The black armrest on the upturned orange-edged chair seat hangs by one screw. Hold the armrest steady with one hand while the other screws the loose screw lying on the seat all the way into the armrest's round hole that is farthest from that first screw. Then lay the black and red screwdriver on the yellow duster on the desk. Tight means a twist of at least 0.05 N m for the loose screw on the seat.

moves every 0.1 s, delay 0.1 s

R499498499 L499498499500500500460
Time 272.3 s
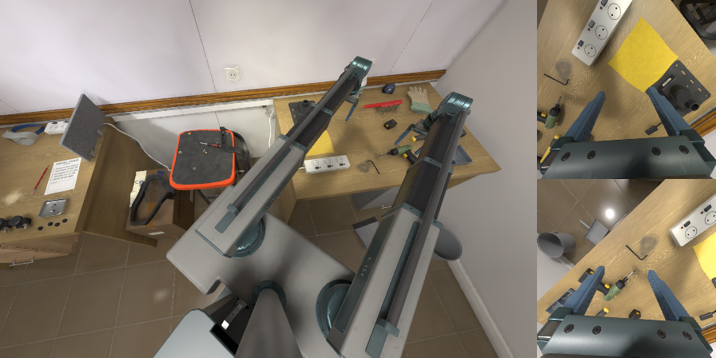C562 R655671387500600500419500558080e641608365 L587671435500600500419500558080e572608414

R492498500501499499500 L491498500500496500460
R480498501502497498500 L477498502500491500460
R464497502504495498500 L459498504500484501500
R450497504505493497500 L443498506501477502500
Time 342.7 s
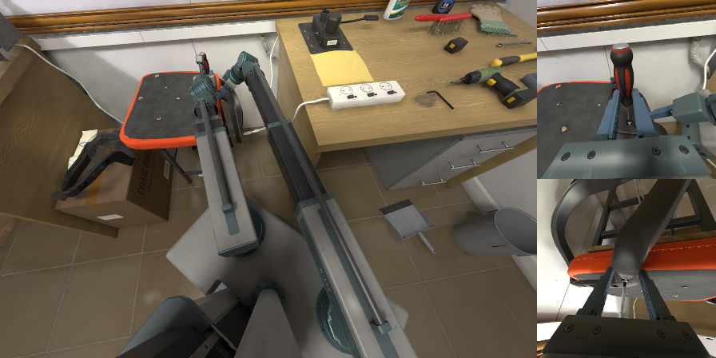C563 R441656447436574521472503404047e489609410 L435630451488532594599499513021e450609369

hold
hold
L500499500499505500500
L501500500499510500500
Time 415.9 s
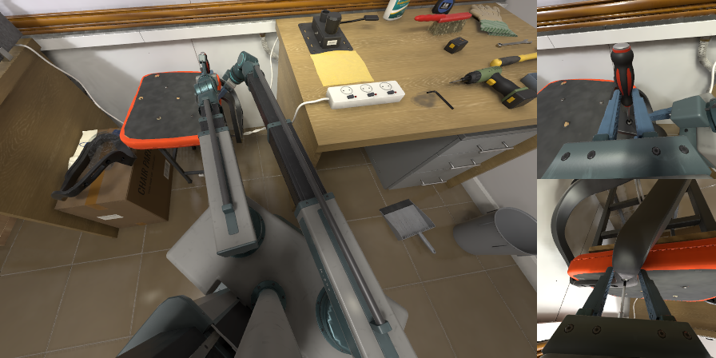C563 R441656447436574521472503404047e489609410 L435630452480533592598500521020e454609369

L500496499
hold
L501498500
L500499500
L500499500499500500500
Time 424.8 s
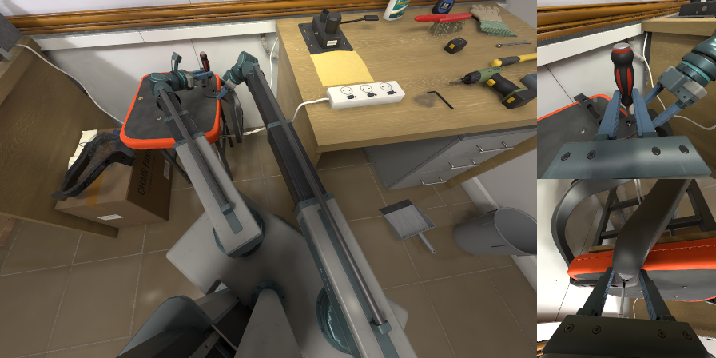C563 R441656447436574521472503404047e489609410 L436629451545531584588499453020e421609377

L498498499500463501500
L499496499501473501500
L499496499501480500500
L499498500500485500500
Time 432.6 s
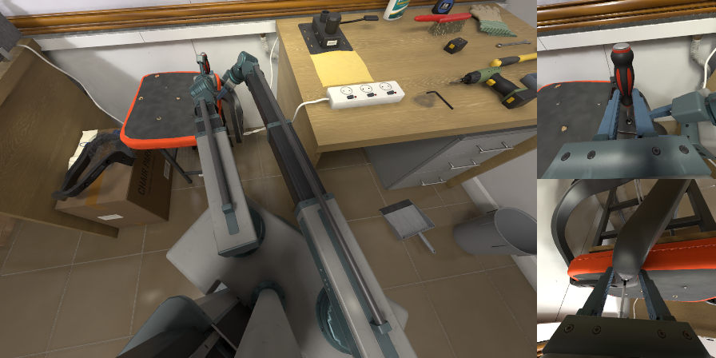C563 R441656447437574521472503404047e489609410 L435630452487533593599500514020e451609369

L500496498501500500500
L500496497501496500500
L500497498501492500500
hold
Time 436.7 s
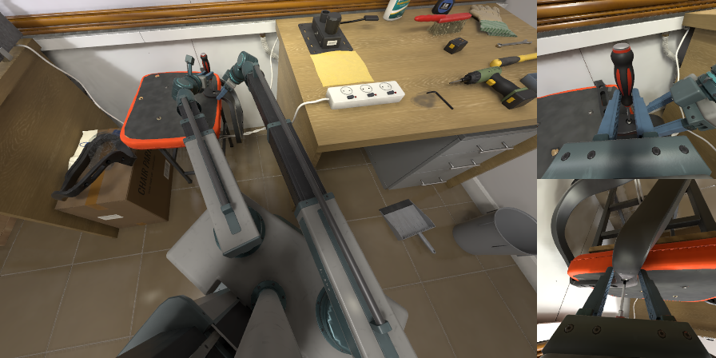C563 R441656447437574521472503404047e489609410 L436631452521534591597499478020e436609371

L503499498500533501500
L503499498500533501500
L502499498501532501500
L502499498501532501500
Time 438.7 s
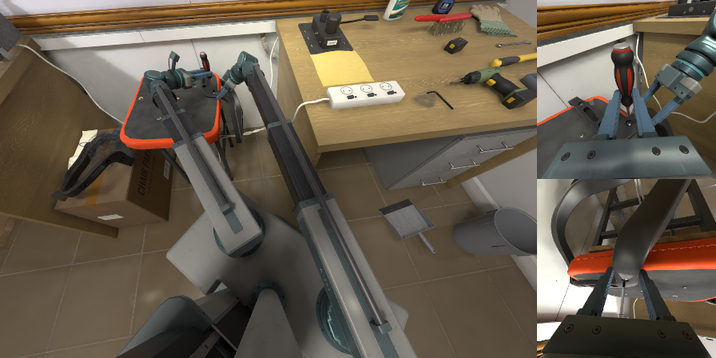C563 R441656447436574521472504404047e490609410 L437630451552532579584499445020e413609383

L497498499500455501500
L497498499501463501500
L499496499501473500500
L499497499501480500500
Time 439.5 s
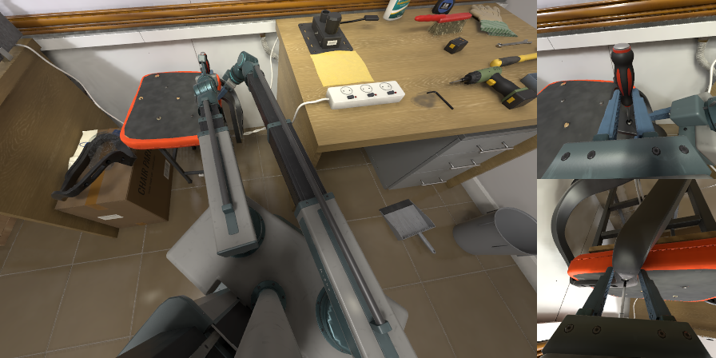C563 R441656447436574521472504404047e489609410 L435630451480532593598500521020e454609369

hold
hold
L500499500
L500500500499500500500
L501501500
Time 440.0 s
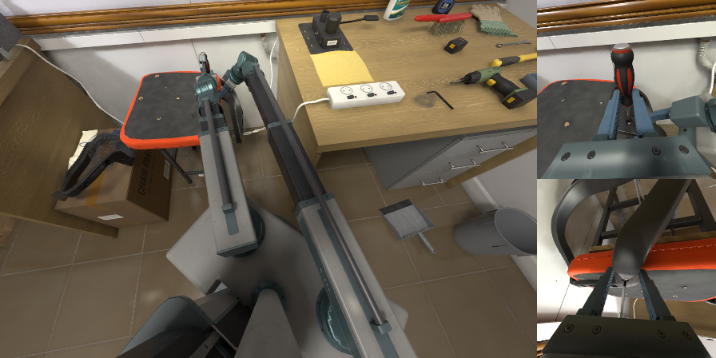C563 R441656447436574521472504404047e489609410 L435630451480532592598500521020e454609369

L501500500499500500500
L500500500
L500501499499502499500
L500501499499505500500
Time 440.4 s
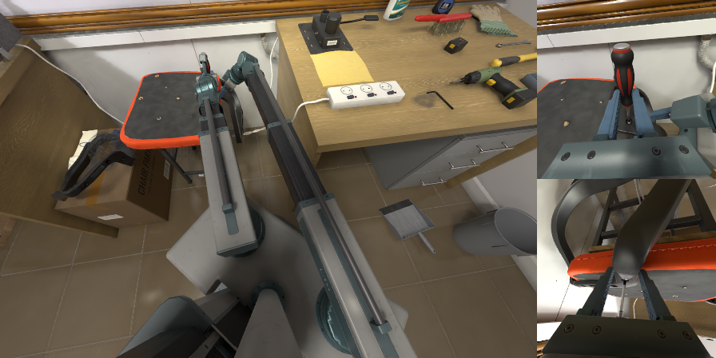C563 R441656447436574521472504404047e489609410 L435631452481534592598499520020e454609370

L501500499499507500500
L501499499500505500500
hold
hold
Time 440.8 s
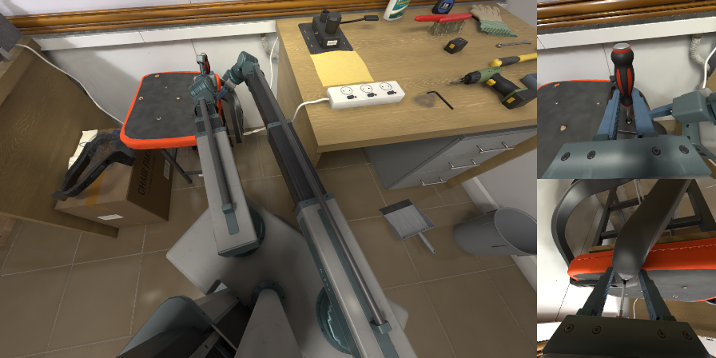C563 R441656447436574521472503404047e489609410 L435631452487534593599499514020e451609369

L500499499500504500500
L501500499499509500500
L501500500499515500500
L502500499499520500500
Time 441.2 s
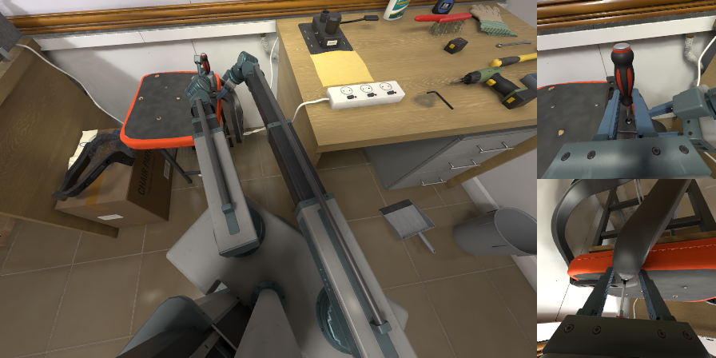C563 R441656447436574521472503404047e489609410 L435631452496534594600499505020e448609369

L502500499499526501500
L503500499500530501500
L503499499500532501500
L502499499500532501500
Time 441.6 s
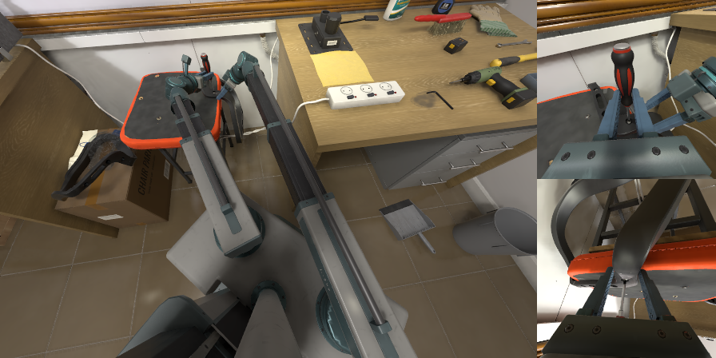C563 R441656447436574521472503404047e489609410 L436631452532534588594499466020e431609373

L502499499500532501500
L502499498500532500500
L502499498500533500500
L501499497500532501500
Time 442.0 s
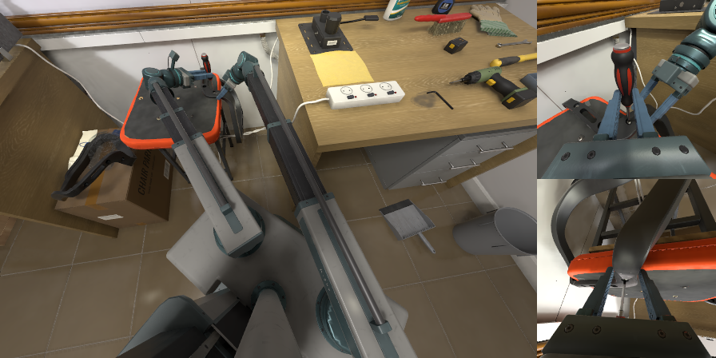C563 R441656447436574521472504404047e489609410 L437631451569534564568499427020e410609387

L501499497501532501500
L501498497500532500500
L500498498500529500500
L500498498500523500500
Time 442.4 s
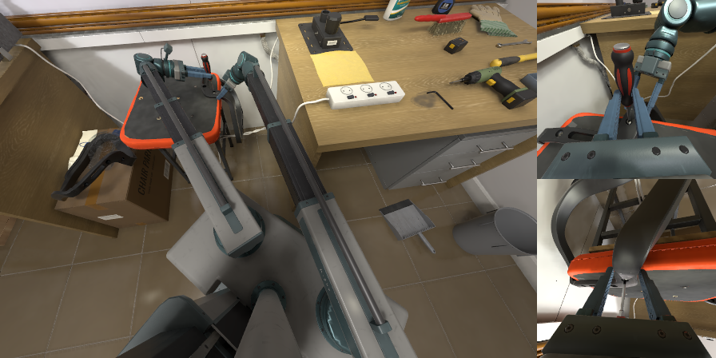C563 R441656447436574521472504404047e490609410 L438631450591534525527500404020e395609409

L500498498501513500500
L500497499
L498494499501500499500
L497492499501497497500
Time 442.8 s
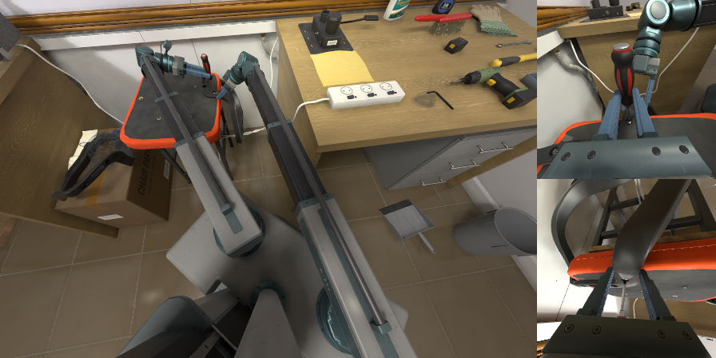C563 R441656447436574521472504404047e490609410 L438631449594534510510500401020e392609421

L498493500501483498500
L500495501500467499500
L501496501500456499500
L500497502500450500500
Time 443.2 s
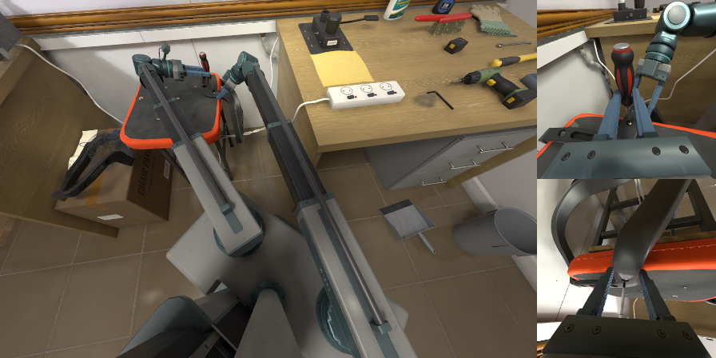C563 R441656447436574521472504404047e490609410 L437629450586531540542500409020e394609408

L499498502500448500500
L498498501500449500500
L497498500500451500500
L497499499500455500500
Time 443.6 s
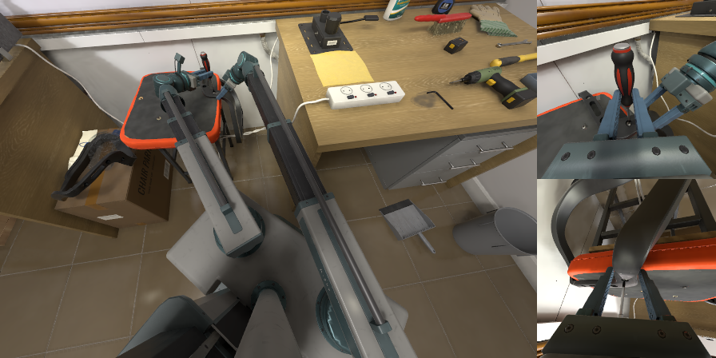C563 R441656447436574521472504404047e489609410 L436630451537532587592499461020e421609377

L498498498500463500500
L498497499501473501500
L499497500501481501500
L500498500500486500500
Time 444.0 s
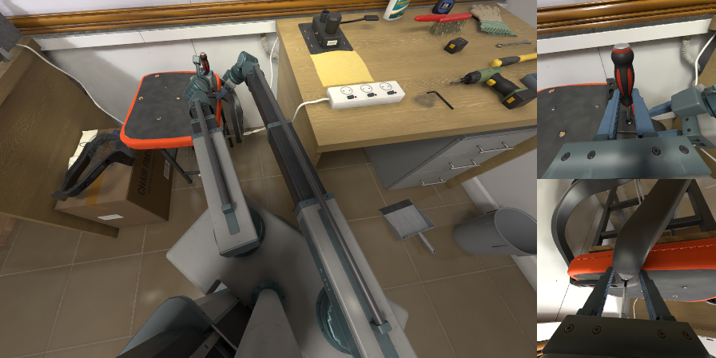C563 R441656447436574521472504404047e489609410 L435630451492532594600500509020e447609368

L500499500500489500500
L500498500500494500500
L500498499
L500500499
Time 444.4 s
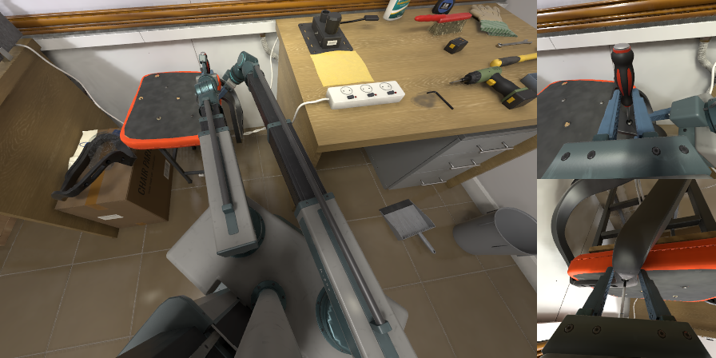C563 R441656447436574521472504404047e489609410 L435630451480532593598500522020e454609369

L500501500499500500500
hold
L501500500
L501501500499501499500
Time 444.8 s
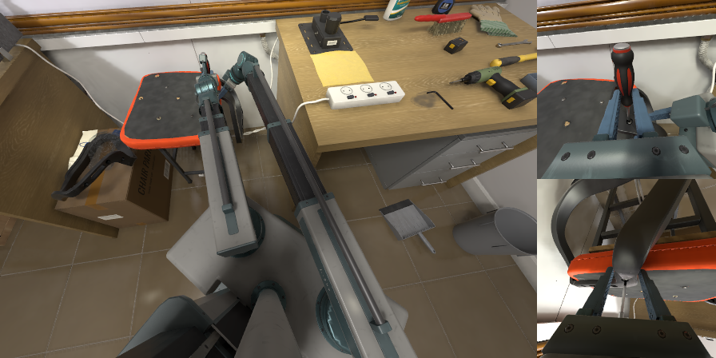C563 R441656447436574521472504404047e489609410 L435630451479533592598500522020e454609369

L501502500499502499500
L501502500499505499500
L501502501499507499500
L501502501499505499500
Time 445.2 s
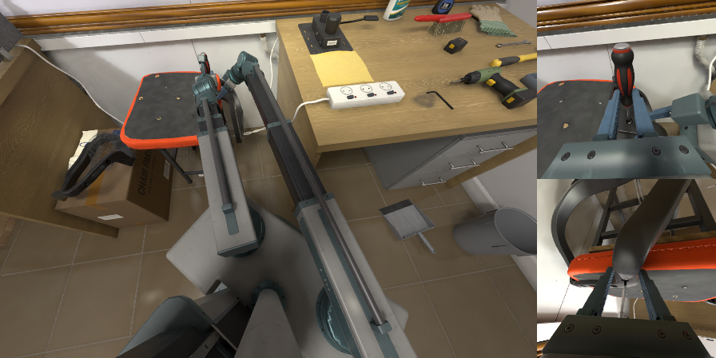C563 R441656447437574521472503404047e489609410 L435630452484533593599500517020e453609369

R501498501 L501502500499502500500
hold
hold
L501499499500501500500
L501497498501500500500
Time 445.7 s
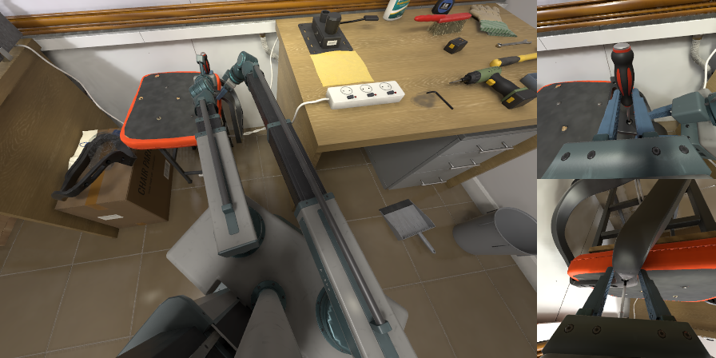C563 R441656447437574521472503404047e489609410 L435630452486533593599500514020e451609369

L501496498501496500500
L500496499501492500500
hold
L500498500500498500500
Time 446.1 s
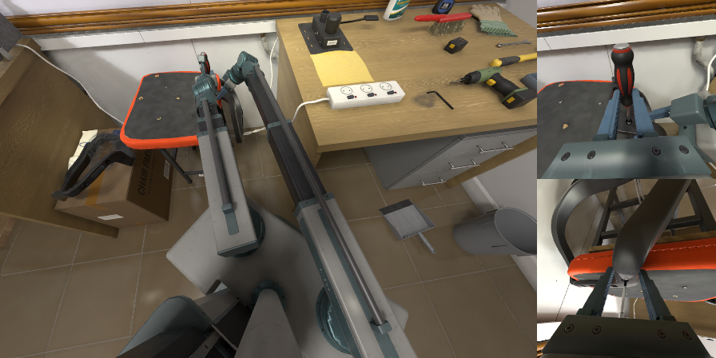C563 R441656447436574521472504404047e489609410 L435630451482532593598500520020e454609369

L501499500
L501500500
L500500500499500500500
L500500500
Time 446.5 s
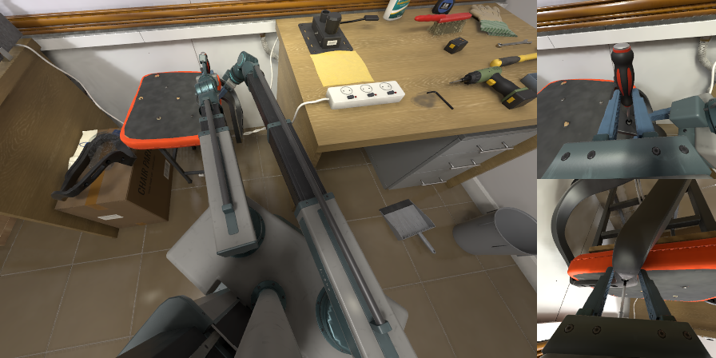C563 R441656447436574521472504404047e489609410 L435630452480533592598500521020e454609369

hold
L500501500499502500500
L500502500499505500500
L500502500499507500500
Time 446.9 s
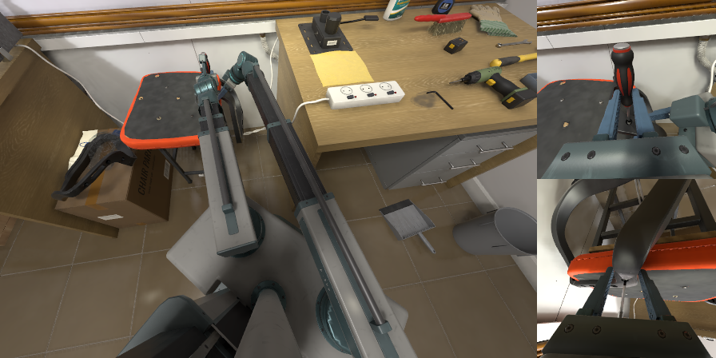C563 R441656447437574521472503404047e489609410 L435630452482533593598500520020e454609370

L500502500499505500500
hold
hold
L501499499500500501500
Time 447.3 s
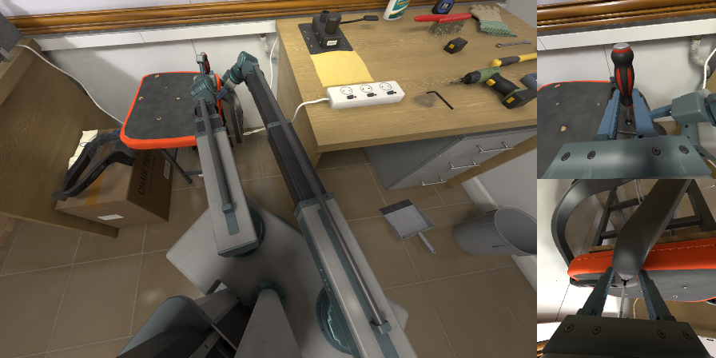C563 R441656447437574521472503404047e489609410 L435630452487533593599499514020e451609369

L500497498501500501500
L500496498501496500500
L500496499501492500500
hold
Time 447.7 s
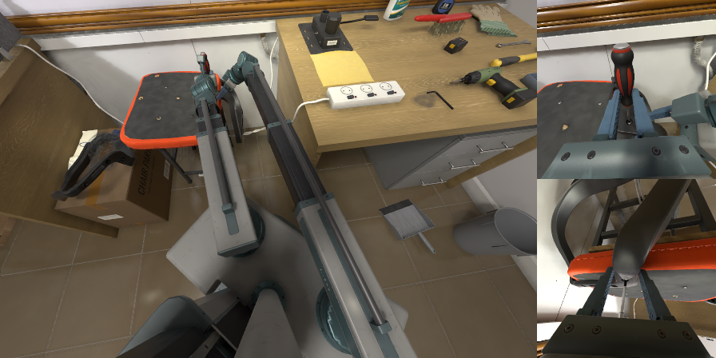C563 R441656447436574521472504404047e489609410 L435630451483533593598500518020e452609369

L500498499500498500500
L500499500
L500500500
L500500500499500500500
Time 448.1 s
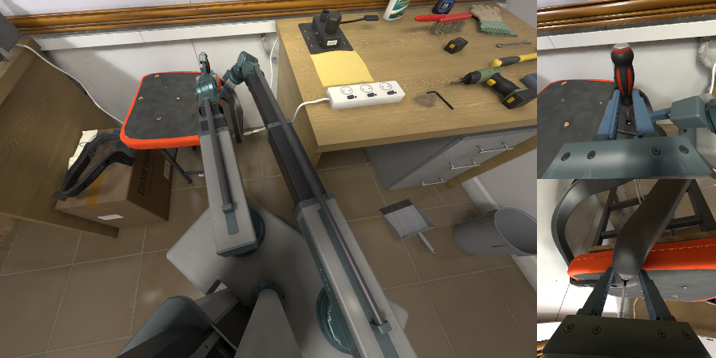C563 R441656447436574521472504404047e489609410 L435630452480533592598500522020e454609369

L500500500
L500500500499501500500
L500501500499502500500
L500502500499504500500
L501502500499507500500
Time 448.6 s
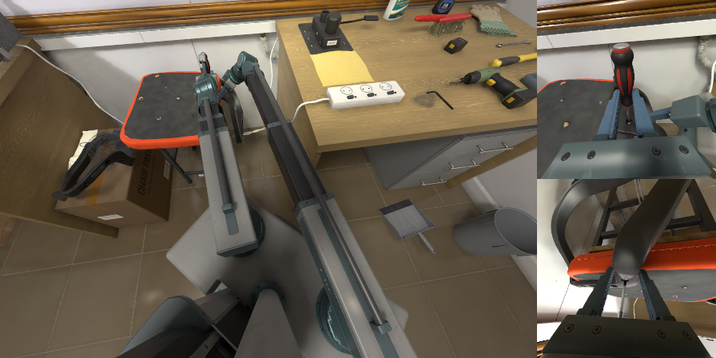C563 R441656447437574521472503404047e489609410 L435630452481533592598500520020e454609370

hold
L500501500499502500500
hold
hold
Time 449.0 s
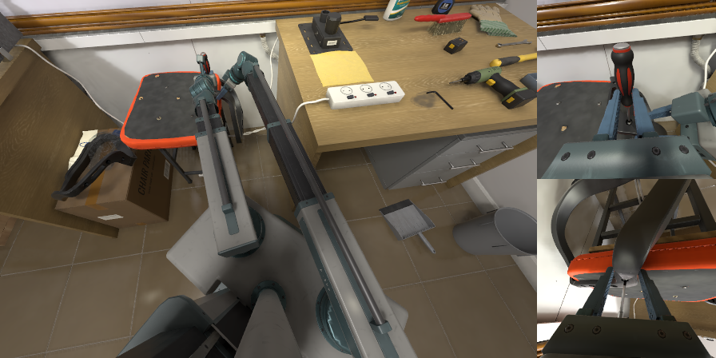C563 R441656447437574521472503404047e489609410 L435630452487533593599499514020e451609369

L501499499500501500500
L501496498501500501500
L500496498501495500500
L500497499501492500500
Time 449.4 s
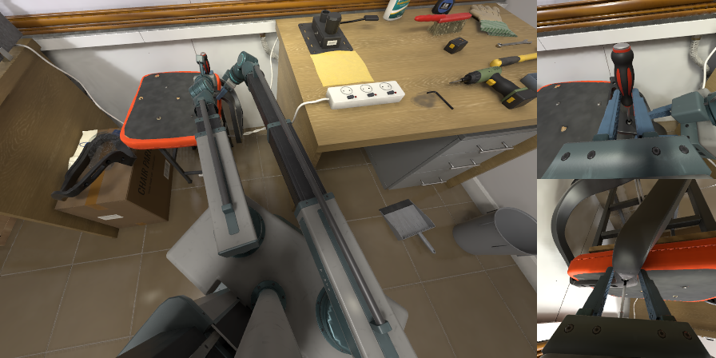C563 R441656447436574521472504404047e489609410 L435630451487533594599500514020e451609369

hold
L500498500500498500500
L500499500
L500499500
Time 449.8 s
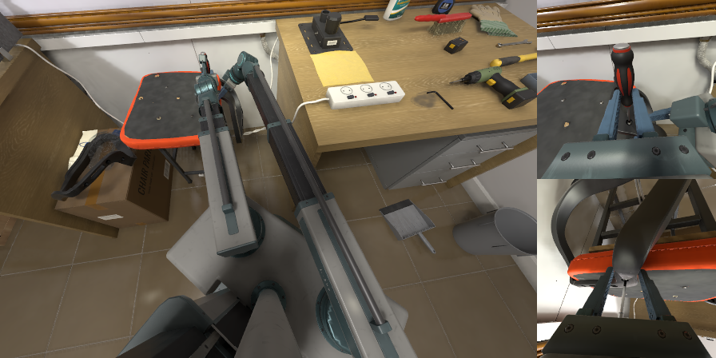C563 R441656447436574521472504404047e489609410 L435630451480533592598500521020e454609369

L500499500500500500500
L500500500499501500500
hold
L501499499500503500500
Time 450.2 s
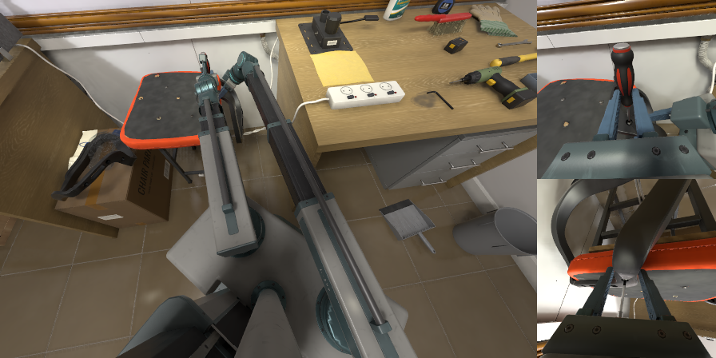C563 R441656447436574521472504404047e489609410 L435631452480533592598500521020e454609370

L501500499499506500500
L501500499499507500500
L500499499500505500500
hold
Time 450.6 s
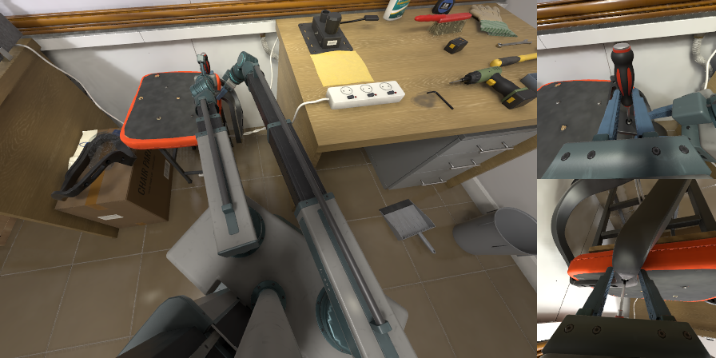C563 R441656447436574521472504404047e489609410 L435631452487534593599500514020e451609370

hold
hold
L501499499499504500500
L501500499499510500500
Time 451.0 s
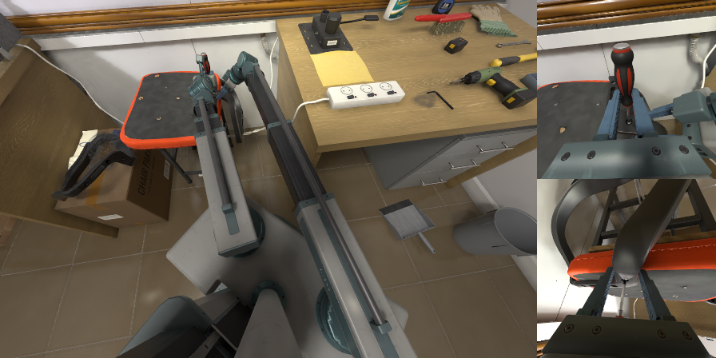C563 R441656447436574521472504404047e489609410 L435631452489534593599500512020e449609370

L501500499499516500500
L502500499499521500500
L503500499499526501500
L503500499500530501500
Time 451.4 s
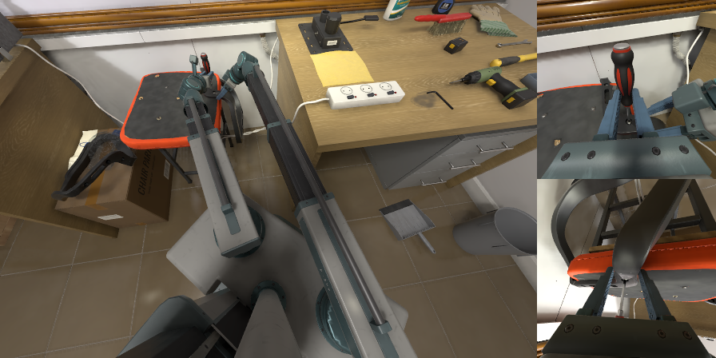C563 R441656447437574521472504404047e489609410 L436631452509534593600499491020e440609370

L503499499500532501500
L502499498500532501500
L502499498500532501500
L502499498500532501500
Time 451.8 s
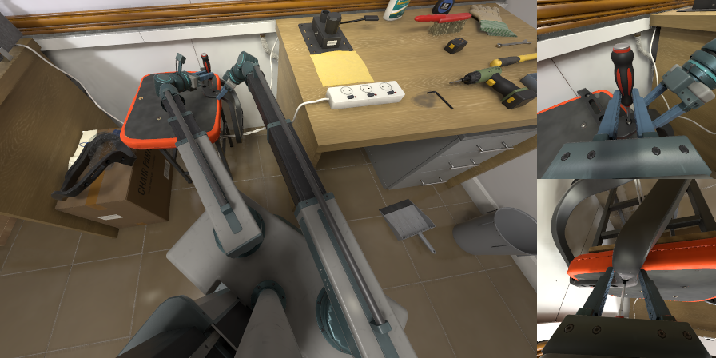C563 R441656447436574521472504404047e489609410 L437631452549534580585499448020e419609380

L502499497500531501500
L501499497500531500500
L501499497500532500500
L501499497500531500500
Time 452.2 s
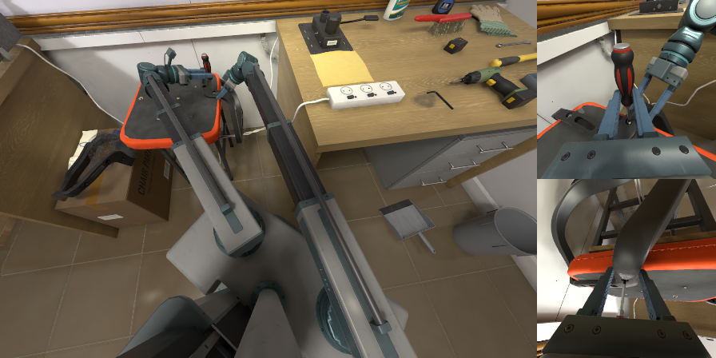C563 R441656447436574521472504404047e489609410 L437631451580534550553500415020e401609398

L500499497500528500500
L500498497500523500500
L500498498501513500500
L500497499501505500500
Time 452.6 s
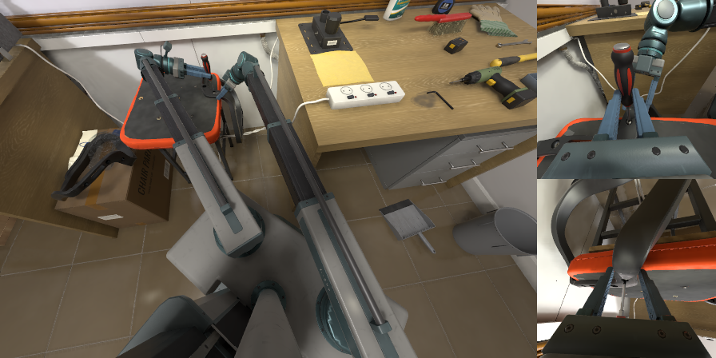C563 R441656447436574521472504404047e489609410 L438631450593534514515500401020e392609419

L498494499501501499500
L497492499500497497500
L498492500500483498500
L500495501501467499500
